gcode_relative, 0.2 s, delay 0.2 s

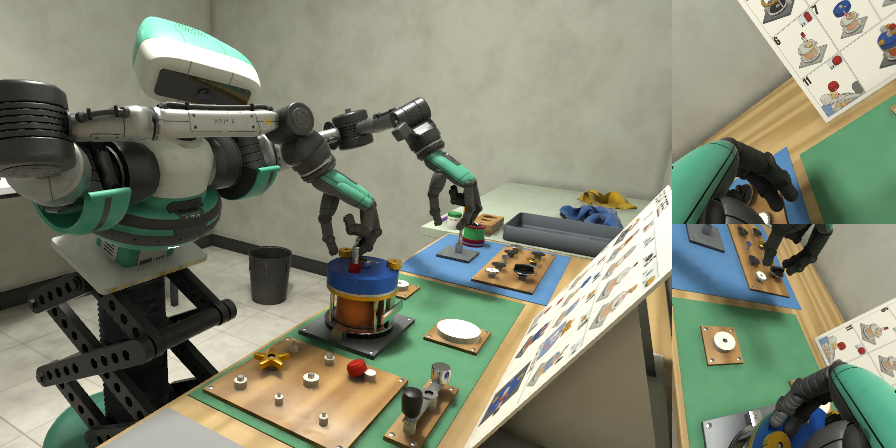R 545 -10 118, 0 -1 -100, 70 71 -1, 26, tips 15 26 124, 24 67 126, 6 67 125, -10 40 66, -22 39 59. L 637 235 133, 0 0 -100, -100 -9 0, 29, tips 15 -24 124, 24 -69 125, 6 -69 125, -10 -40 66, -22 -40 59. Base. Camera 923 -683 356, -49 83 -25, 85 52 5

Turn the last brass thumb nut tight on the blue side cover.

T1 G91 G1 X0.4 Y-0.5 Z-0.2 A-0.2 B0.1 C23.2 S25.4
T2 G91 G1 X0.0 Y0.0 Z0.0 A0.0 B0.0 C0.0 S29.3
